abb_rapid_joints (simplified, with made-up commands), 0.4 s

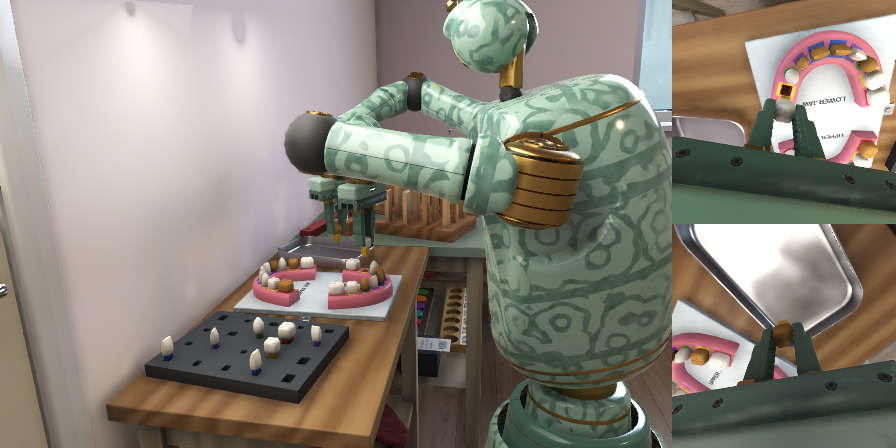R joints 134 43 -123 111 130 -85 -56, 506 -214 94, 0 0 -100, -65 -76 0, 21. L joints 116 -2 -95 96 132 -101 106, 414 -87 105, -1 0 -100, 39 92 0, 21. Torso joints 188. Base. Camera 191 987 432, 25 -93 -26, -97 -24 -5
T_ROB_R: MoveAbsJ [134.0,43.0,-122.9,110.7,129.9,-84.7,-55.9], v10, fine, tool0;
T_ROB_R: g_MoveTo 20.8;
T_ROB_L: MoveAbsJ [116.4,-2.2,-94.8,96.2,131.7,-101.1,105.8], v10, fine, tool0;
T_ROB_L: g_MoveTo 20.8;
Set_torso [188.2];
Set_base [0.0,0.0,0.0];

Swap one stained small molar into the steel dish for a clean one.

T_ROB_R: MoveAbsJ [132.9,42.9,-123.0,110.6,128.6,-83.9,-56.0], v20, fine, tool0;
T_ROB_R: g_MoveTo 0.0;
T_ROB_L: MoveAbsJ [115.1,-2.1,-95.4,96.4,130.1,-100.5,105.4], v30, fine, tool0;
T_ROB_L: g_MoveTo 0.2;
Set_base [0.0,-0.2,0.0];
